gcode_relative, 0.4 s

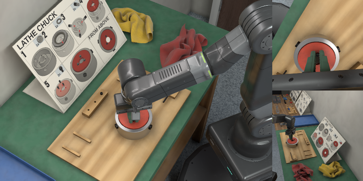R 463 -144 84, 0 1 -100, 98 -21 0, 9. Camera 715 489 1147, -23 -55 -80, -92 39 -1

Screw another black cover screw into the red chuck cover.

G91 G1 X0.4 Y0.1 Z-0.1 A0.0 B0.1 C-50.9 S0.0
